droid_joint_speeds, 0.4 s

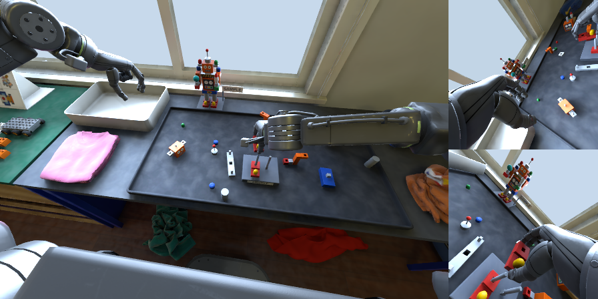R joints 98 34 -107 123 44 -73 93, 491 -50 137, 10 2 -99, 99 14 10, 52, tips 13 7 105, 20 71 106, 5 71 105, -8 34 49, -18 33 44. L joints 125 76 -110 107 102 -63 1, 499 320 283, 0 -1 -100, -87 50 -1, 36, tips 13 -15 105, 20 -63 106, 5 -64 105, -8 -34 56, -18 -33 50. Torso joints 609. Base. Camera 128 11 552, 61 9 -79, 14 -99 0

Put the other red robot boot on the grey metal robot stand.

[0.32, 0.00, -0.49, 0.21, -0.09, 0.07, 0.46, 0.53, 0.000, 0.000, 0.000, 0.000, 0.000, 0.000, 0.000, 0.000, 0.000, -0.001, 0.002, -0.003, 0.000, 0.003, -0.001, 0.00, 0.00, -0.01, 0.00, 0.00, 0.01, 0.00, 0.55, 0.000, 0.000, 0.000, 0.000, 0.000, 0.000, 0.000, 0.000, 0.000, 0.000, 0.000, 0.000, 0.000, 0.000, 0.000, 0.002, 0.000, 0.000, 0.000]
